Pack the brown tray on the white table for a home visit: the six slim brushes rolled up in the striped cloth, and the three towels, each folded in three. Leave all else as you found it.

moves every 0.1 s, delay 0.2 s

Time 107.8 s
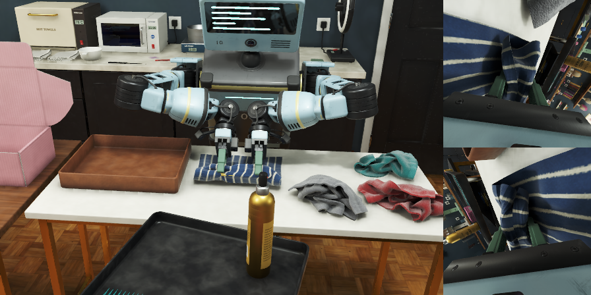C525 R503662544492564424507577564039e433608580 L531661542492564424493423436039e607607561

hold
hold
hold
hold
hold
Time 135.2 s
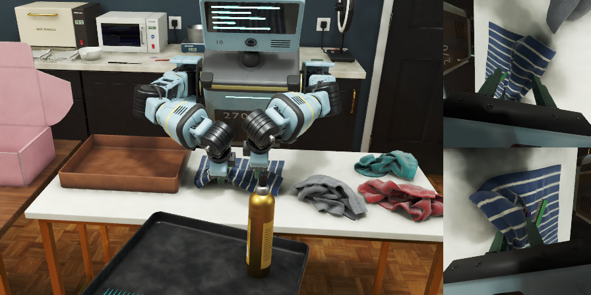C525 R504665549506584555509445583033e447613574 L530649537506581558491559419060e579605562

R500501500499500500500
hold
R500500500 L500500500
hold
hold
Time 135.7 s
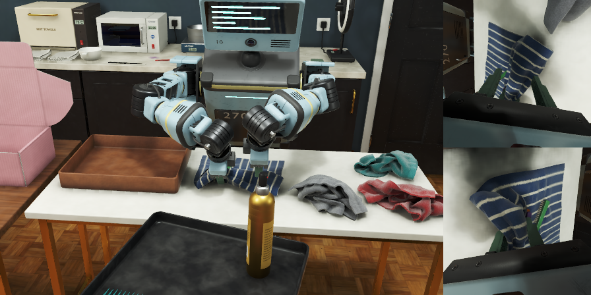C525 R504666549506585553509447584033e446613575 L530647535506582557491558419060e578604562

hold
R500500500500500500507
hold
hold
hold
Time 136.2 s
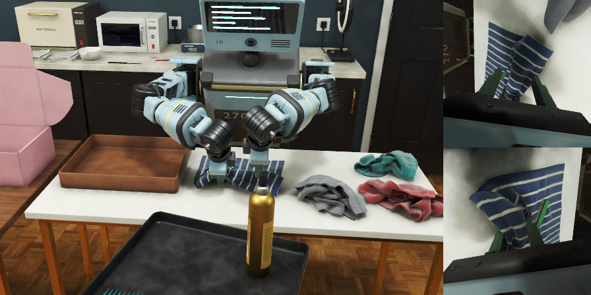C525 R504666549506585553509447584039e446613575 L530647535506582557491558419060e578604562

R500500500500500500503
hold
R500500500500500500503
hold
hold
